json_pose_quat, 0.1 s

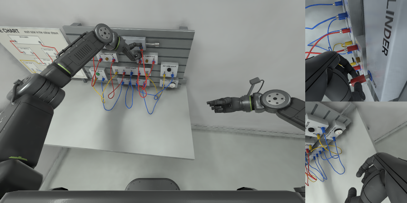R 431 -239 218, -1 99 -11, 58 -8 -81, 14, tips 14 21 91, 14 58 92, 5 37 62, -8 34 56, -18 33 50. L 692 45 315, 45 -89 -3, 8 1 100, 2, tips 14 -28 90, 16 -47 91, 5 -38 53, -9 -36 47, -18 -35 42. Base. Head 0 52. Camera 129 -2 612, 62 0 -78, 0 -100 0
{"right": {"position": [0.431, -0.239, 0.218], "rotation": [0.637, -0.708, -0.229, -0.200], "gripper": 0.014, "thumb": [0.014, 0.021, 0.091], "index": [0.014, 0.058, 0.092], "middle": [0.005, 0.037, 0.062], "ring": [-0.008, 0.034, 0.056], "little": [-0.018, 0.033, 0.050]}, "left": {"position": [0.692, 0.045, 0.315], "rotation": [0.683, 0.692, 0.190, 0.136], "gripper": 0.002, "thumb": [0.014, -0.028, 0.090], "index": [0.016, -0.047, 0.091], "middle": [0.005, -0.038, 0.053], "ring": [-0.009, -0.036, 0.047], "little": [-0.018, -0.035, 0.042]}, "base": [0.000, 0.000, 0.000], "head": [-0.001, 0.900]}

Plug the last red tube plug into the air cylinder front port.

{"right": {"position": [0.432, -0.239, 0.218], "gripper": 0.015, "thumb": [0.014, 0.020, 0.091], "ring": [-0.009, 0.034, 0.055], "little": [-0.017, 0.033, 0.050]}, "left": {"position": [0.693, 0.049, 0.317], "rotation": [0.683, 0.692, 0.190, 0.137], "gripper": 0.000, "thumb": [0.016, -0.041, 0.083], "index": [0.019, -0.034, 0.082], "ring": [-0.009, -0.035, 0.047]}, "head": [-0.002, 0.897]}
